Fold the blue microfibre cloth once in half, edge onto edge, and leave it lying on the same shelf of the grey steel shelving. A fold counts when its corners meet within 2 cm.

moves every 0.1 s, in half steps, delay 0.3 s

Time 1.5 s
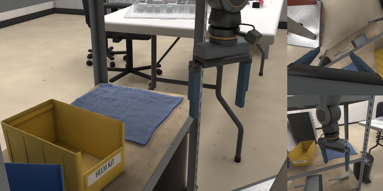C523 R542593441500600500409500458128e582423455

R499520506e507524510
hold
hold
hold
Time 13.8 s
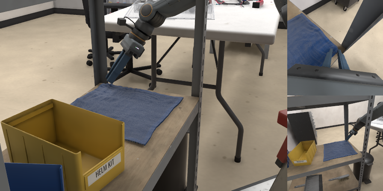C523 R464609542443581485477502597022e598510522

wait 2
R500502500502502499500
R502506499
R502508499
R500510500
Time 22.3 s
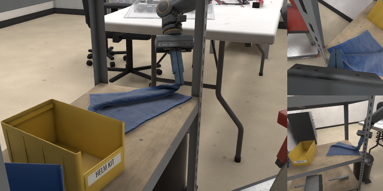C523 R527604515510576435402497482001e609506522

hold
hold
hold
hold
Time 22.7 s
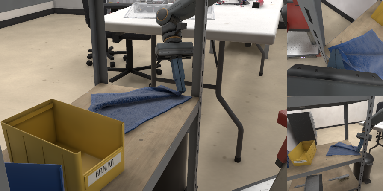C523 R529610514512575435403497478001e606507523

R500500500500500500515
hold
hold
hold
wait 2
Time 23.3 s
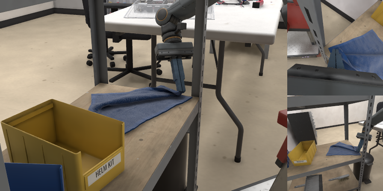C523 R529610514512575435403497478011e606507523

R500496503500500500506
R497482512
R497468522
R496464525
R497468522
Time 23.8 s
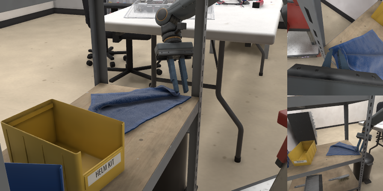C523 R529610514512575435403497478022e606507523

R497482512
hold
R500500500
hold
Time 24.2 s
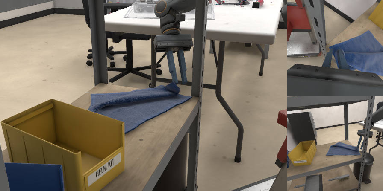C523 R528604519512575435403497478022e607507524

R503502500501500502500
R512506506502496506500
R526510511506490511500
R541516519507484517500
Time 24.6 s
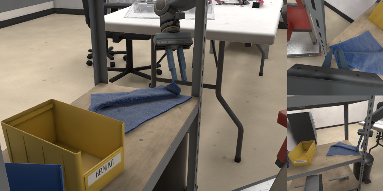C523 R527602520512575435403497478022e607507524

R553522525511482522500
R561526529513478525500
R565528527515476527500
R566528519515476527500
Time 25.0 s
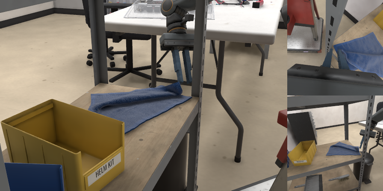C523 R532604522511578438405490471022e611505523

R566526506515476524500
R569526489517474523500
R570526473518474521500
R569524462519474519500
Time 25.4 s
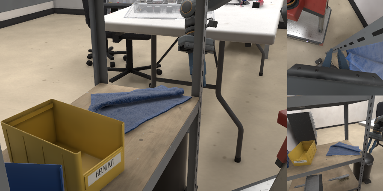C523 R547611528503585448415474453022e624501518

R565522457519472516500
R554518452519472513500
R542514449520472507500
R527510445522470499500
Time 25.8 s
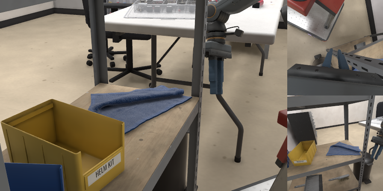C523 R562616522499591459430470435022e641499508

R518506444522470493500
R513502441522470493500
R512500442521470492500
R508500444520470490500
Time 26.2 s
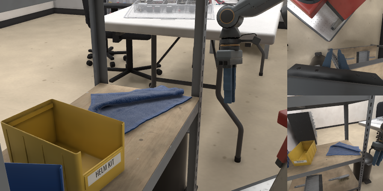C523 R569619511502596474447479418022e657500502

R502496446517470490500
R492488452512470486500
R485484456509470481500
R478480459506470478500
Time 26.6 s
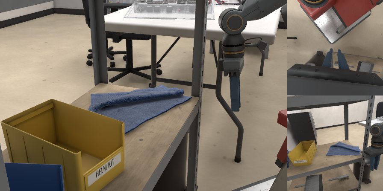C523 R572619499512599492466496406022e658501507

R474478462506470478500
R471476464505472479500
R472476469503472478500
R466478481498474477500
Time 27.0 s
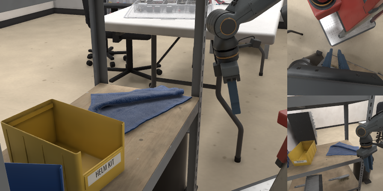C523 R569616491523597502485506401022e645499508

R458480491493474473500
R451480504487478472500
R448482511484480472500
R446482515484480472500
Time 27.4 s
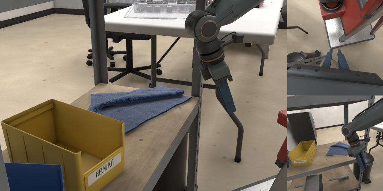C523 R562611484539591511510508401022e628500503

R445480516485478473500
R443480517485478473500
R440484519487478475500
R429490525490474483500
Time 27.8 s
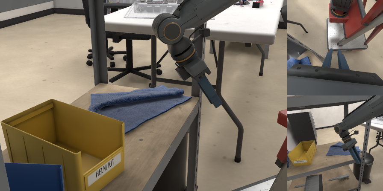C523 R551607486556582510525494403022e608505500

R417492529493468490500
R407496532496464498500
R400500536497462502500
R400502536496462505500
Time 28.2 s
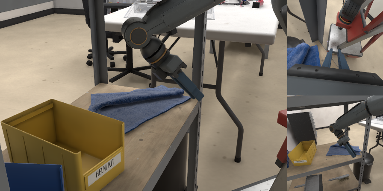C523 R539604490565575512538482409022e590513499

R404502536498462504500
R412500532501462504500
R421500531503462508500
R429500528504462509500
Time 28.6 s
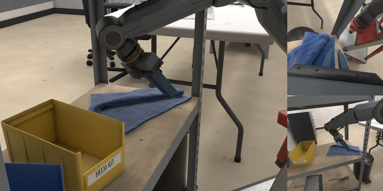C523 R516603497560575528562478425022e576523496

R433500524504462509500
R435500523506462508500
R433496524507460510500
R435498523507462510500
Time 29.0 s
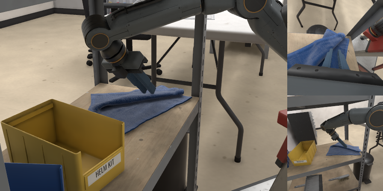C523 R500603503547577543581482444022e569530494

R435498523506462508500
R431502524506462508500
R429504525506462508500
R429506525505462506500
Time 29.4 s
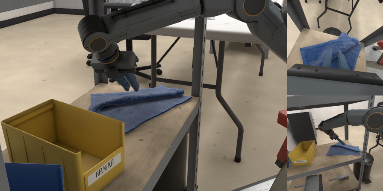C523 R486603508529577557594489467022e567532491

R426506525505460506500
R425506526505460506500
R426508525502462506500
R432508523502466506500
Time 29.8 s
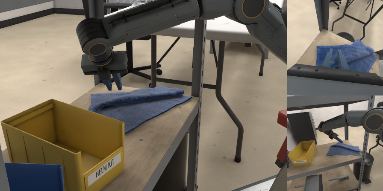C523 R471604513509576565600494494022e567533491

R439506518502468506500
R453504514504476505500
R470502510502484503500
R485502506
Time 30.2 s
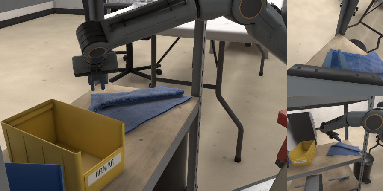C523 R456605517489574566598497520022e566533492

hold
R500500500
hold
hold
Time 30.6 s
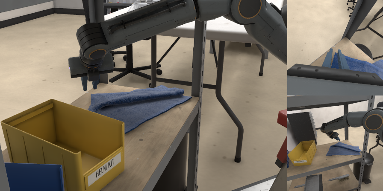C523 R450606519481573566596498529022e565533493

R503502500
R504506502
R505508504
R504508505
R504508505
R505510504
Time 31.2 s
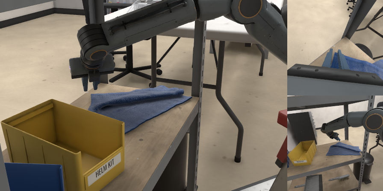C523 R451607519481573566596498529022e566533493

R505508504498500501500
R505508504
R502508503
R500512500
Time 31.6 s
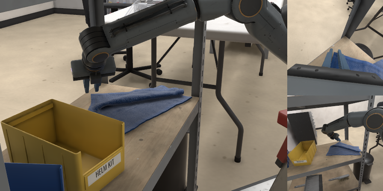C523 R452609520481573566596498529022e566533493

R500510500
R502510499
R502510499
R499510498
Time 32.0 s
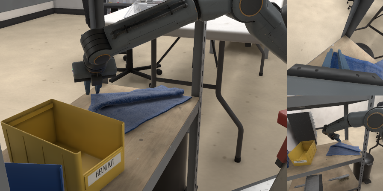C523 R452611521481573565596499529022e566532494

R500510500
R500512500
R500500500
hold
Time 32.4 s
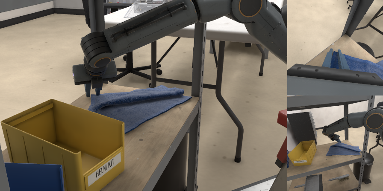C523 R452613520481573565596499529022e566533494

hold
hold
hold
hold
R500502500
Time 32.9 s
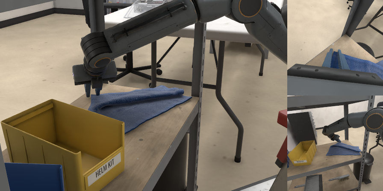C523 R452613520481573565596499529022e566533494

R500504500500500500497
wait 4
R500502500500500500497
hold
R498504501500500500497
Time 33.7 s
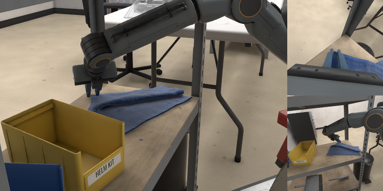C523 R452613520481573566596499529019e566533493

hold
R500502500497500500497
hold
R500504500500500500497
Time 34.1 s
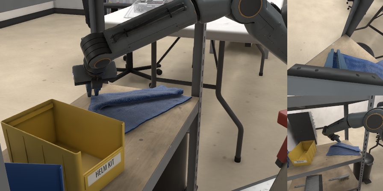C523 R452613520481573566596499529013e566533493

hold
R500502500500500500497
hold
hold
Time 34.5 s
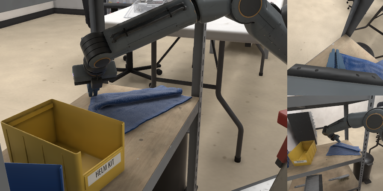C523 R452613520481573566596499529005e566533494

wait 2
R503488500498504507508
R507474500495508514500
R509458496493516518500
R512454493493522518500
R513454488493528518500
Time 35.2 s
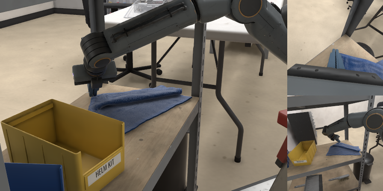C523 R452613520481573566596499529002e566532494

R517460485493532515500
R515462484494534512500
R517464483494534512500
R517468480494534512500
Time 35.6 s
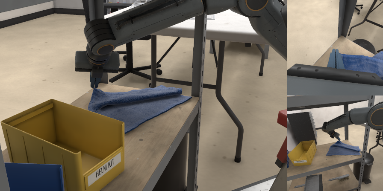C523 R454604519480574565598512517002e570528494

R519468476497534512500
R522470469497534512500
R522472466497534512500
R522474466497534512500
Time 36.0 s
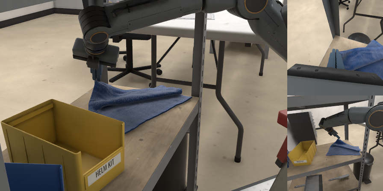C523 R458596515489576564597523489002e569530492

R524474465497534512500
R523474461498534514500
R525480459498534514500
R527486455498534514500
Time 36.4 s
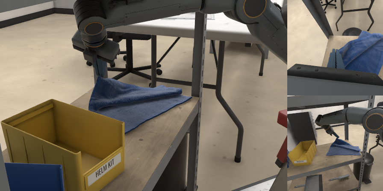C523 R462590510497577564590530468002e567533489

R527490453498532514500
R526492451498532514500
R525492457499530513500
R519492466500524510500
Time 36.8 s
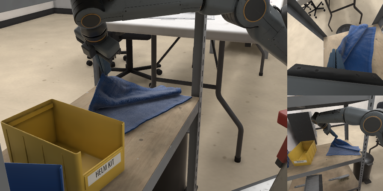C523 R468585500505578562574539445002e566535486

R514494475498518507500
R508498487
hold
hold
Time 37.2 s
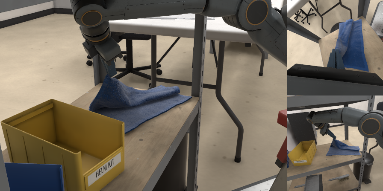C523 R473584491510579560557545431002e566536483

hold
R508502494500508503500
R519504486499518506500
R529504479498524507500
R535506474496530505500
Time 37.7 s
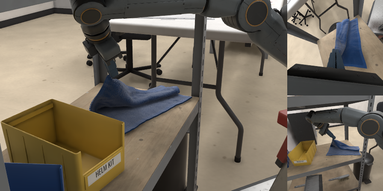C523 R474583489512580558553545428002e565536482

R537510470495532506500
R535514469495532506500
R531518467492532506500
R528526467491532504500
